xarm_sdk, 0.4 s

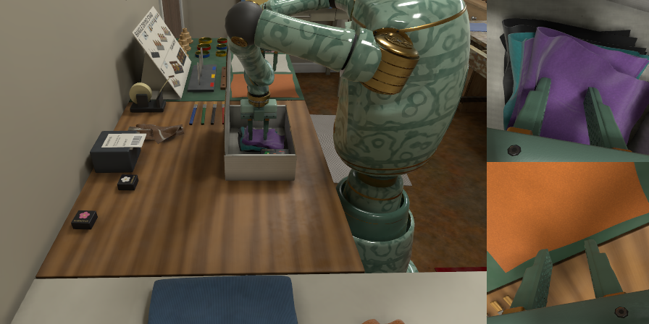R 417 -368 113, 0 -1 -100, -100 1 0, 35. L 394 8 22, 0 0 -100, -98 -21 0, 36. Base. Camera 224 1051 648, 17 -81 -57, -98 -20 0
right.set_servo_cartesian([417.4, -368.1, 113.1, -179.8, -0.5, -90.8])
right.set_gripper_position(269)
left.set_servo_cartesian([393.8, 8.1, 22.0, 180.0, 0.3, -78.0])
left.set_gripper_position(276)
base.move(0.0, 0.0, 0.0)

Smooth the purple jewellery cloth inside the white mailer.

right.set_servo_cartesian([417.8, -368.0, 113.0, -179.9, -0.5, -90.8])
left.set_servo_cartesian([394.1, 8.9, 32.4, 180.0, 0.3, -78.0])
left.set_gripper_position(277)
base.move(0.0, -0.1, 0.0)
